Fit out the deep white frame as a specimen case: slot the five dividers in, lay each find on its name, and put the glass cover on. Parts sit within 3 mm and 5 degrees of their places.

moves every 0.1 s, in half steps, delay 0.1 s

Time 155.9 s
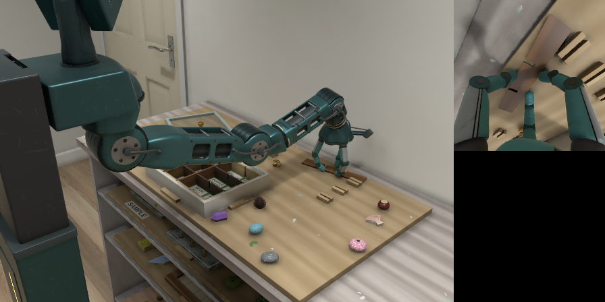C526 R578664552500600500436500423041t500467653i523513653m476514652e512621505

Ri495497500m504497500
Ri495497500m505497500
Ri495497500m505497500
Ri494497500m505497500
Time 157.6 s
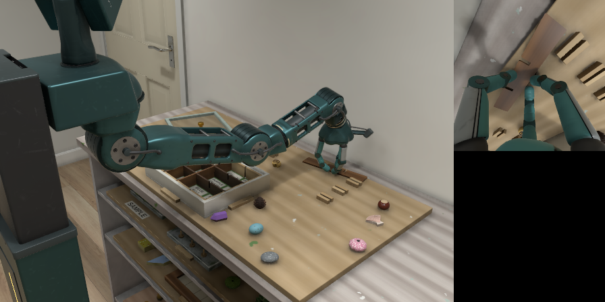C526 R578664552500600500436500423021t500466652i509505654m489507651e512621505

Rt500511497
hold
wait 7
R500502500
R500498500
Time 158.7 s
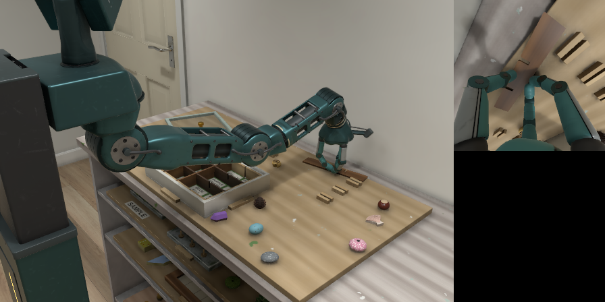C526 R578664552500600500436500423016t500466652i508504652m495503648e512621505

R500494500
R500490500
R500484500
R499482498
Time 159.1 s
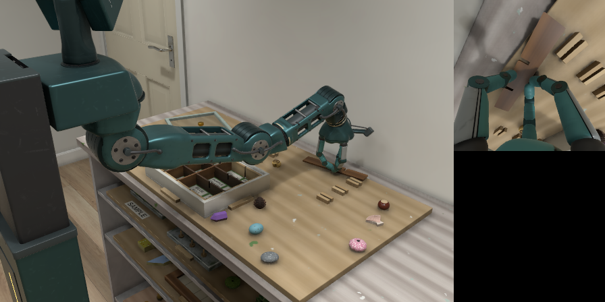C526 R578662552500600500436500423016t500466653i508504652m495503648e512620505

R500482500
R500486500
R500492500
hold
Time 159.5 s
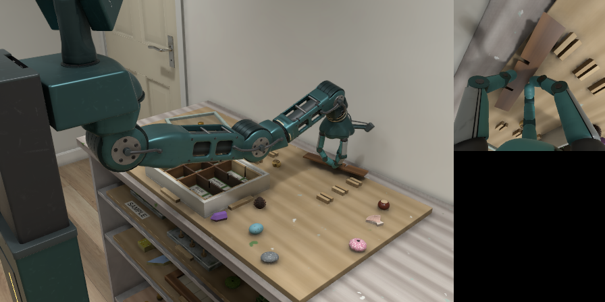C526 R578659552500600500436500423016t500466653i508504652m495503648e513619505

hold
R497484499
R492466498500496500500
R468452492500488500500
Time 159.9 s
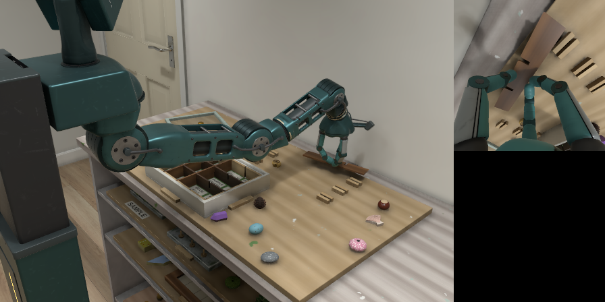C526 R578657551500600500437500423016t500466653i508504652m495503648e513618505

R443448483500480500500
R432456478500478500500
R436464480500480500500
R452476486498484501500
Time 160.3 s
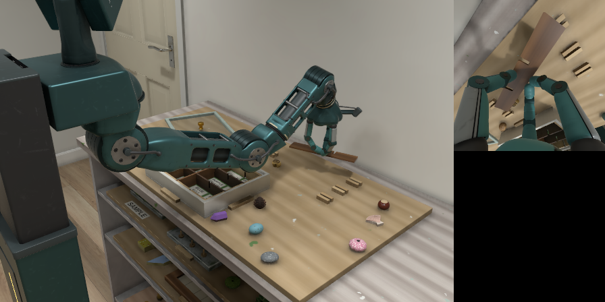C526 R566646548501600501448501415016t500466653i508504652m495503648e511625504

R470486491498490501500
hold
R496500501499498503500
hold
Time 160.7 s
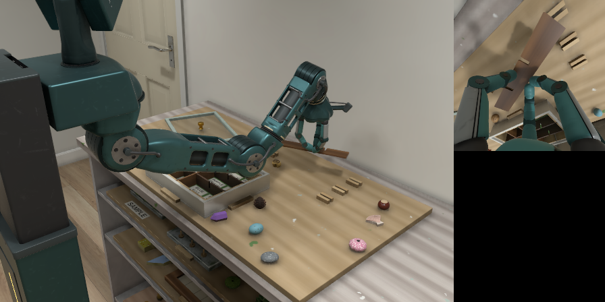C526 R561644546501600500453500412016t500466653i508504652m495503648e509629504

R500500500
hold
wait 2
Re499498498
Re496496498
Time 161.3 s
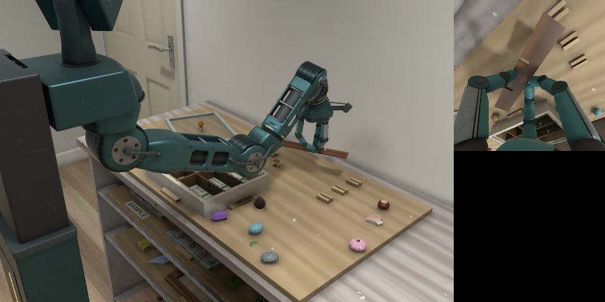C526 R561644547500600500454500411016t500466653i508504652m495503648e509628504

Re495496496
R500502500e495496496
Re495496496
Re495494496
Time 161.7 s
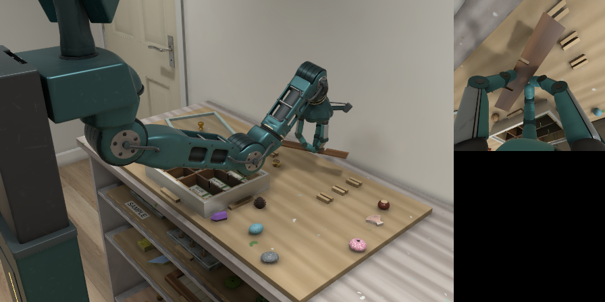C526 R561644547500600500454500411016t500466653i508504652m495503648e509627504

Re492492496
Re492490496
Re491490494
Re491488494
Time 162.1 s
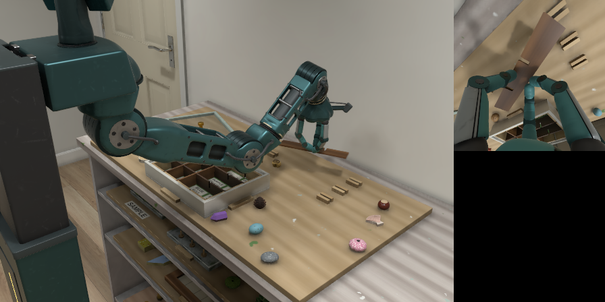C526 R561644547500600500454500411016t500466653i508504652m495503648e507625503

Re491486494
Re490486492
Re488484493
Re488482493
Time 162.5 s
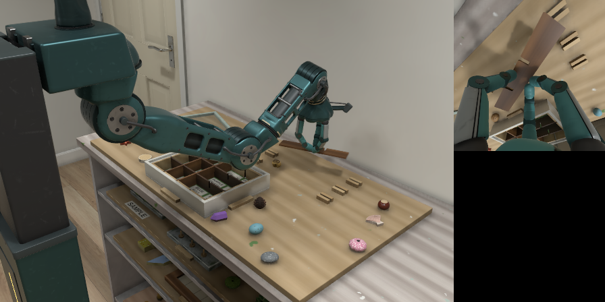C526 R561644547500600500454500411016t500466653i508504652m495503648e506622502

Re488482493
Re488482493
Re490480492
Re488480493
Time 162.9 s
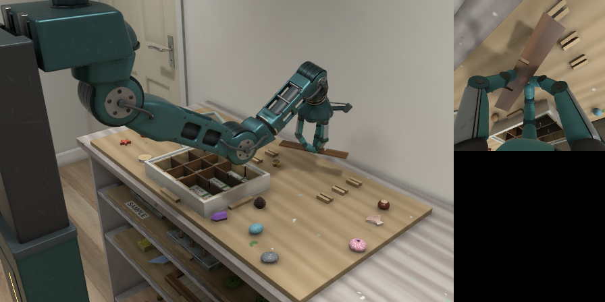C526 R561644547500600500454500411016t500466653i508504652m495503648e503618500

Re490480492
Re491478494
Re491478494
R500500500e491478494
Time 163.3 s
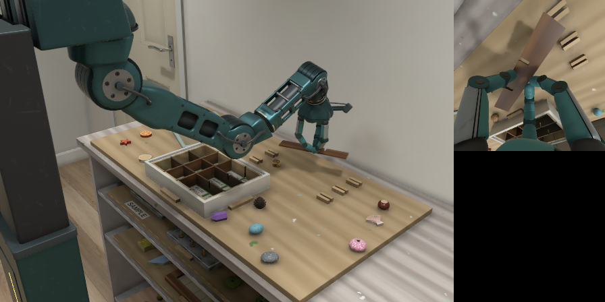C526 R561644547500600500454500411016t500466653i508504652m495503648e501613499

Re491478494
Re491476494
Re491474494
Re491474494
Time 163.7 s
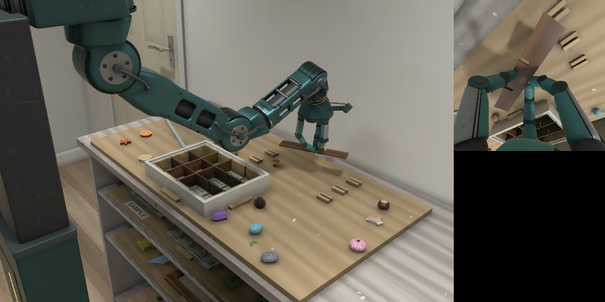C526 R561644547500600500454500411016t500466653i508504652m495503648e500608498

Re492472496
Re492470496
Re492470496
Re492470496
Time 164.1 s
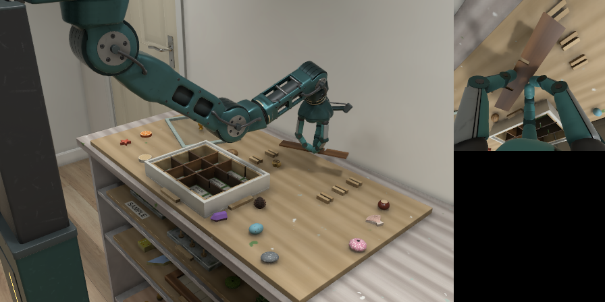C526 R561644547500600500454500411016t500466653i508504652m495503648e498601497

Re495468496
R500498500e495466496
Re495466496
Re496466498
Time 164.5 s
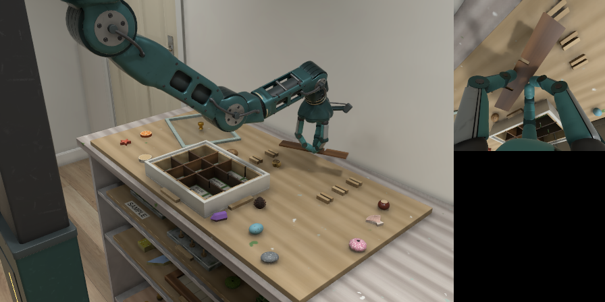C526 R561644547500600500454500411016t500466653i508504652m495503648e497594496

Re496466498
Re497466499
Re499470498
Re499474498
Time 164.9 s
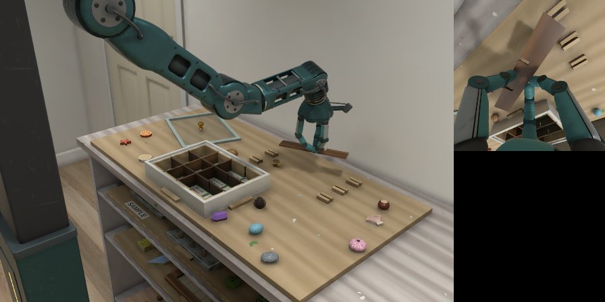C526 R561644546500600500454500411016t500466653i508504652m495503648e497586496

Re500478500
R500498500e500480500
Re500482500
R500498500
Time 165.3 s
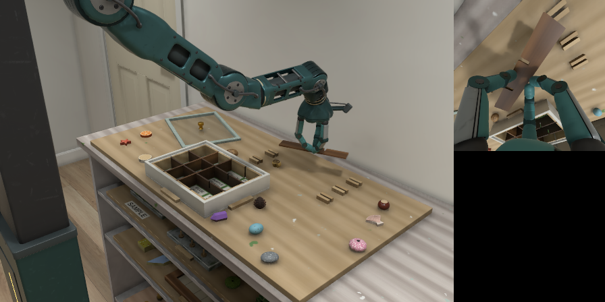C526 R561644547500600500454500411016t500466653i508504652m495503648e497581496

Re500490500
hold
hold
hold
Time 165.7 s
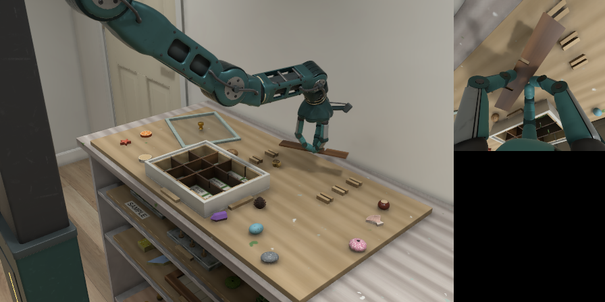C526 R561644547500600500454500411016t500466653i508504652m495503648e497578496

hold
R485498496500494500500
R469498490500484500500
R451500485500474500500
R436498480502468499500
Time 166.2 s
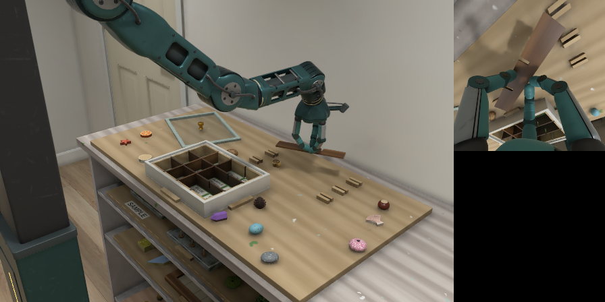C526 R557644546500600500459500409016t500466653i508504652m495503648e494582495

R428500479500464500500
R427500477500464500500
R428500479501464502500
R428500479499464503500
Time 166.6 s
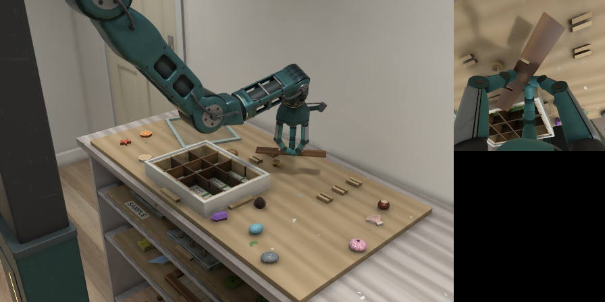C526 R543644541501600501484501401016t500466653i508504652m495503648e483593488

R431500479498464501500
R431500479500464500500
R428500479501464502500
R427500477499464503500
